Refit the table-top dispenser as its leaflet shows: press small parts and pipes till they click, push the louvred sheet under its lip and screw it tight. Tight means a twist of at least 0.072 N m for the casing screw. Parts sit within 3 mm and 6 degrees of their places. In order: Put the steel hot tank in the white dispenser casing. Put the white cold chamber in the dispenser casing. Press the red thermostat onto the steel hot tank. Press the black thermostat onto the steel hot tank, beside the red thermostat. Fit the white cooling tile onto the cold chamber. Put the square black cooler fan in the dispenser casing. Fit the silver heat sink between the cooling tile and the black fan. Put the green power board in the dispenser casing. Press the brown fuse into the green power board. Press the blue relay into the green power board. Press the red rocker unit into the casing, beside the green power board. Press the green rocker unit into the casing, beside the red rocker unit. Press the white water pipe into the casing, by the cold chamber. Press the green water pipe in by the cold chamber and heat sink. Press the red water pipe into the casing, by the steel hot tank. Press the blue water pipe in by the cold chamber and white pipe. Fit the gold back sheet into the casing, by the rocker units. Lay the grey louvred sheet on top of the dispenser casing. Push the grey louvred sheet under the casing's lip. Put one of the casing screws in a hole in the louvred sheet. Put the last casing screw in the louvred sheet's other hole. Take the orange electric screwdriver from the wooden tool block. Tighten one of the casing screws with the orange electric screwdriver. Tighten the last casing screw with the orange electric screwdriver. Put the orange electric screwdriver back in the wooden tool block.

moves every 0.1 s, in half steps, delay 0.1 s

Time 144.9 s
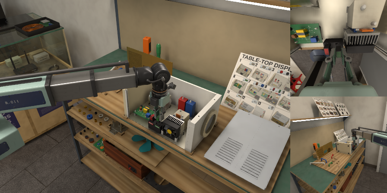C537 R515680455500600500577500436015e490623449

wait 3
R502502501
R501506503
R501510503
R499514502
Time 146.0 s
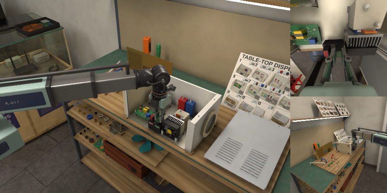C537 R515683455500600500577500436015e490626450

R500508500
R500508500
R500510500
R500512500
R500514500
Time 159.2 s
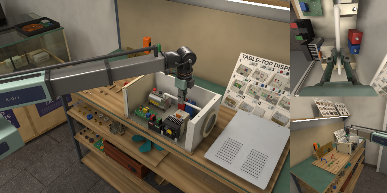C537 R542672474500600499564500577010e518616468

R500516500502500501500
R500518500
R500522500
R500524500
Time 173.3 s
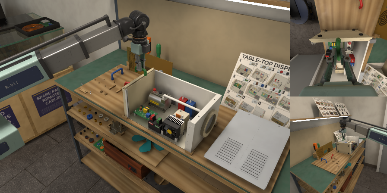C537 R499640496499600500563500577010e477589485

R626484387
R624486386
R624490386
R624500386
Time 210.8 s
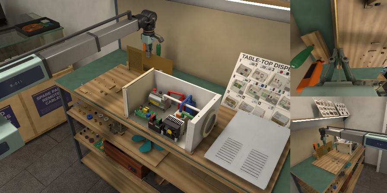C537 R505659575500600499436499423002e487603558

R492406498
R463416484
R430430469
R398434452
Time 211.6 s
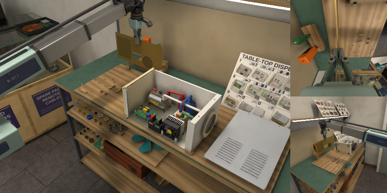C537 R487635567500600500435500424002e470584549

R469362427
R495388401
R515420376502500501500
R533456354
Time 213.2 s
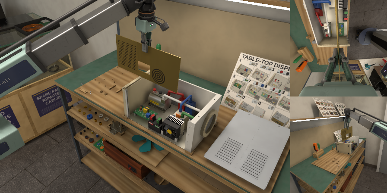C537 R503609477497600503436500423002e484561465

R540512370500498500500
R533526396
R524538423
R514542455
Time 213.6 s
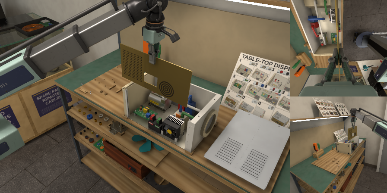C537 R510611456497600503437501423002e489564448

R506538478
R502524492
hold
hold
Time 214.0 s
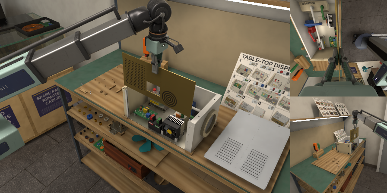C537 R511617452497600503437500423002e489569446

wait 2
R500500500
R502504501
R502508501
R502510501
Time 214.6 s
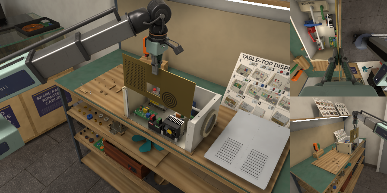C537 R511617452497600503437500423002e489569446

R503510499
R504510498
R506510494
R506508494
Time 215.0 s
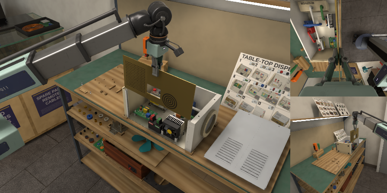C537 R511620452497600503437500423002e490571446

R506508494
R504510498
R503512499
R500512500498500499500
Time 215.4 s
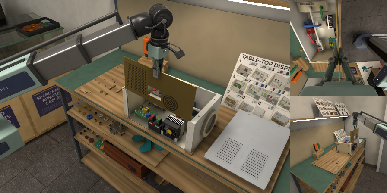C537 R512621451496600503437500423002e491573445

R499512502498500496500
R496510502
R495510504496500495500
R494510506
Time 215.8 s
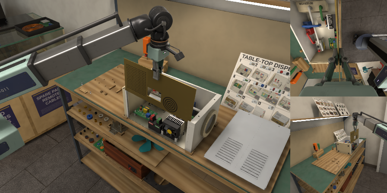C537 R512623452497600503436500423002e490574446

R494512506496500495500
R492512505
hold
R496504502
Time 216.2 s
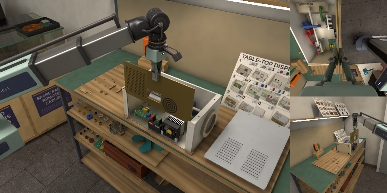C537 R511626453500600500436500423002e487576447

hold
hold
hold
R500514500
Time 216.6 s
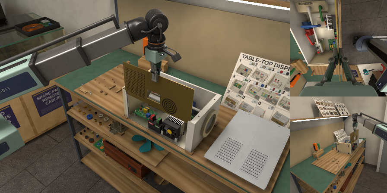C537 R511626453500600500436500423002e487576448

R500534500
R500558500
R500572500
R498582499
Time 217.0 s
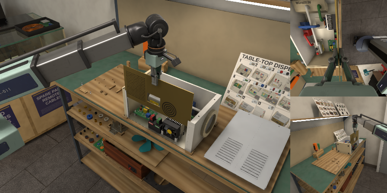C537 R511634453500600500436500423002e487583447

R498586499
R500588500
R500588500
R500584500
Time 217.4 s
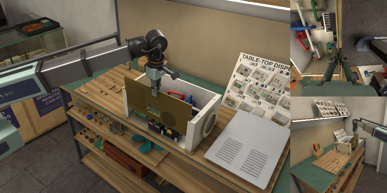C537 R510648453500600500436500423002e487596447

R500580500
R500566500
R500552500
R500530500
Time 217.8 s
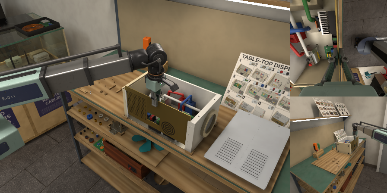C537 R510660452500600500436500423002e486606447

hold
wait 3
R501502503
R501506503
R501510503
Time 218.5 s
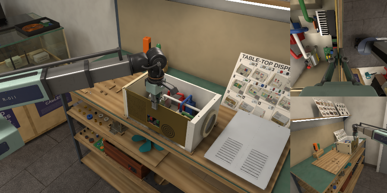C537 R510662452500600500436500423002e486608447

R502510501
R502510501
R502510501
R501512503
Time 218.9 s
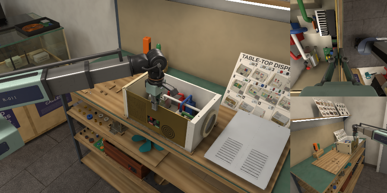C537 R510663452500600500436500423002e486609447

R501512503
hold
R502500501
hold
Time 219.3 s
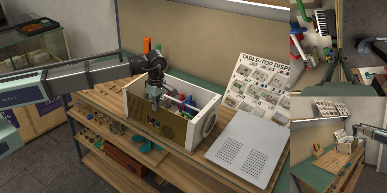C537 R510664452499600501436500423002e487609447

hold
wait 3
R501500503498500499510
R501500503498500499506
hold
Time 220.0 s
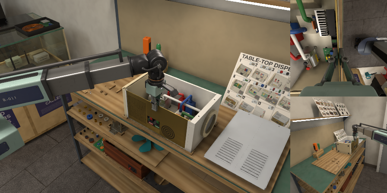C537 R510664453499600500436500423003e486609447

hold
hold
hold
hold
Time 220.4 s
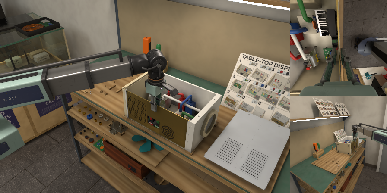C537 R511664453500600500436500423012e486609448

R500482500
R501462498
R503434495501500498500
R509416489504500498500
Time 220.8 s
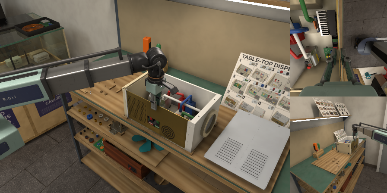C537 R511659453500600500436500423012e486605448

R530408467513500489500
R554412442526500481500
R580432415538500469500
R594454400547500461500
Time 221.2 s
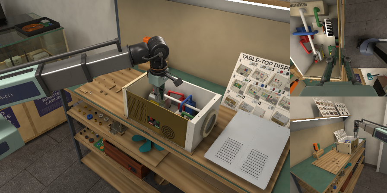C537 R518645445509599511437514424012e488594436

R598476398552500457500
R597488400554500453500
R592494404554500453500
R588498406554500453500
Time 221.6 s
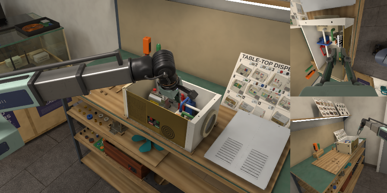C537 R531642431528589536444546431012e490595415

R586500410554500453500
R586502410556502455500
R584502408556502455500
R586502405556502455500
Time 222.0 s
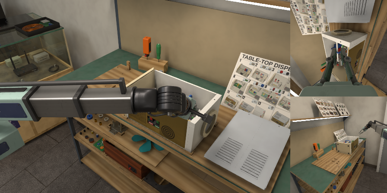C537 R547642415550560562461580453012e494610384

R588502402554500453500
R592502399553500455500
R590502398549500458500
R586502402544502463500
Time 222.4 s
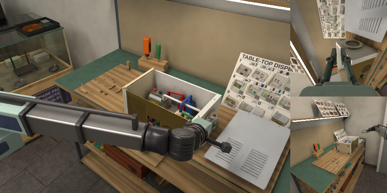C537 R562642399561526575484597480012e503627363

R574502414535502470500
R562504430528502477500
R547502447518500485500
R532502463512500491500
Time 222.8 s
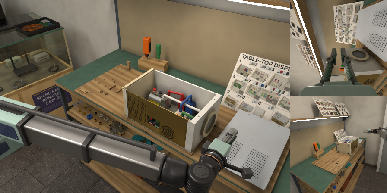C537 R573643386563504577498600497012e513639351

R520500479
hold
hold
hold
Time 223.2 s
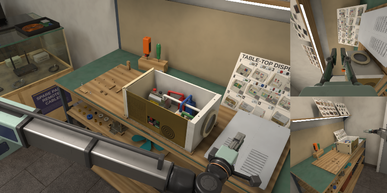C537 R575643383563500577500600500012e516641348

hold
R500502500
R500510500e500510500
R500522500e500522500
R500536500e500536500
R500546500e500548500
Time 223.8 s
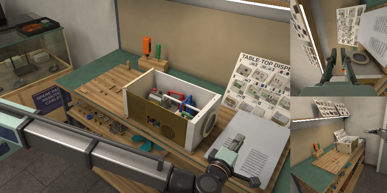C537 R575645383563500577500600500012e516642348

R500558500e500560500
R500570500e500570500
R500574500e500574500
R500568500e500568500
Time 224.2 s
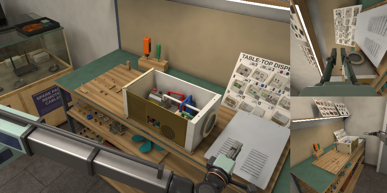C537 R575656383563500577500600500012e516654348

R500564500e500566500
R500560500e500562500
R500560500e500562500
R500564500e500564500
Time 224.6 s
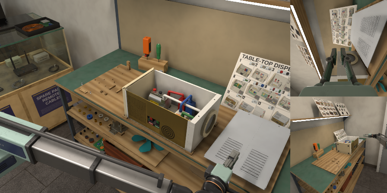C537 R575667383563500577500600500012e516664348

R500562500e500564500
R500562500e500562500
R500562500e500562500
R500562500e500562500
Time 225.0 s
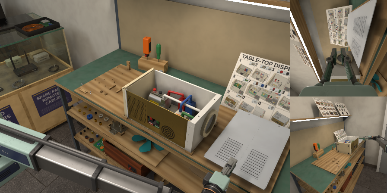C537 R575677383563500577500600500012e516674348

R500562500e500562500
R500560500e500560500
R500560500e500560500
R500560500e500560500
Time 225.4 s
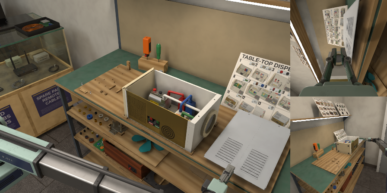C537 R575685383563500577500600500012e516682348

R500556500e500558500
R500548500e500550500
R500536500e500538500
R500522500
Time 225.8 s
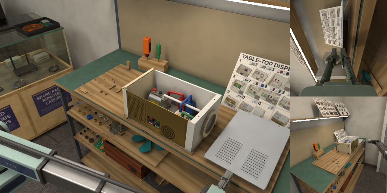C537 R575695383563500577500600500012e516693348

hold
hold
hold
R510504511
R520504521501502498500
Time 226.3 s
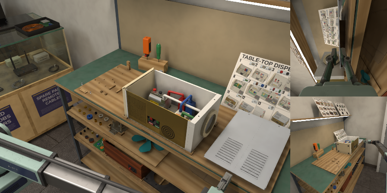C537 R575696383563500577500600500012e516694348

R532504536
R537502544
R538502545
R534502540
